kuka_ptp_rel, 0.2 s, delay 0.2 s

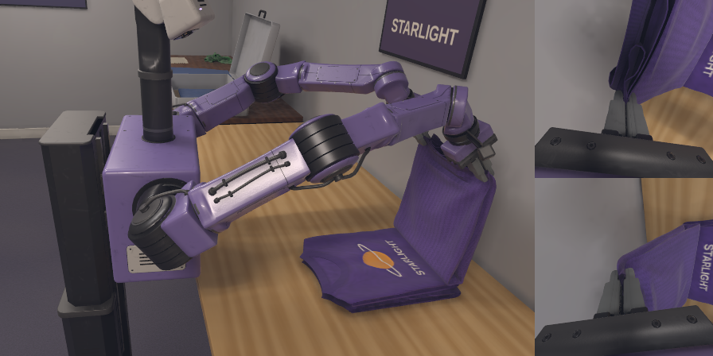R joints 126 9 51 50 -45 -64 -44, 756 -111 1134, 66 7 -75, -75 -8 -66, 8. L joints 120 14 71 57 66 81 -63, 734 113 1133, 66 7 -75, -75 -7 -66, 6. Torso joints 688. Base. Camera 99 -866 1494, 19 89 -42, 98 -19 6

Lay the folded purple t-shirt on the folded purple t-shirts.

R: PTP_REL {A1 0.83, A2 0.45, A3 -1.66, A4 3.26, A5 -1.68, A6 2.35, A7 2.05}
R: GRIP(5.5)
L: PTP_REL {A1 -0.44, A2 1.85, A3 -0.26, A4 3.57, A5 -1.02, A6 -1.45, A7 2.45}
L: GRIP(4.1)
